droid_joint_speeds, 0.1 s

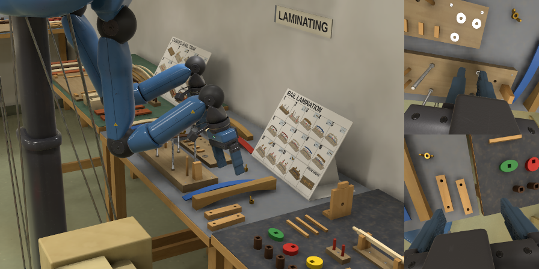R joints 40 -5 133 0 -112 -40, 339 -434 197, 21 -17 -96, -2 -98 17, 94. L joints -29 16 102 1 -112 29, 477 -9 170, 9 -6 -99, -1 -100 6, 22. Torso joints 789. Base. Camera -542 -1822 935, 46 81 -36, 87 -49 1

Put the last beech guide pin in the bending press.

[0.00, 0.00, 0.00, 0.00, 0.00, 0.00, 0.00, 0.44, 0.35, -0.69, 0.03, 0.01, -0.43, 0.76, 0.000, 0.000, 0.000, 0.00]
